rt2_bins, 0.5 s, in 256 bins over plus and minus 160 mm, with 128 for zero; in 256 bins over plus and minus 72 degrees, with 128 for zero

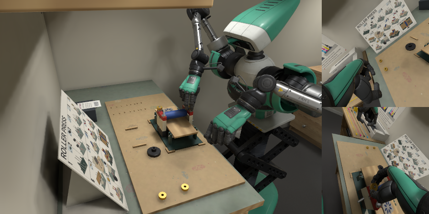R 390 3 950, -1 0 -100, 77 64 -1, 17, tips 14 32 124, 24 62 125, 6 65 125, -10 43 56, -22 42 51. L 456 312 985, 1 0 -100, -100 0 -1, 12, tips 17 -28 107, 17 -66 108, 7 -43 74, -10 -40 66, -21 -39 59. Base. Camera 831 767 1415, -32 -82 -47, -93 36 1

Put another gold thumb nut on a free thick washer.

0 129 130 128 128 127 64 245 127 114 132 129 134 130 128 133 130 128 128 128 128 128 128 128 128 128 128 128 128 221 128 128 128 128 128 128 128 128 128 128 128 128 128 128 128 128 128 128
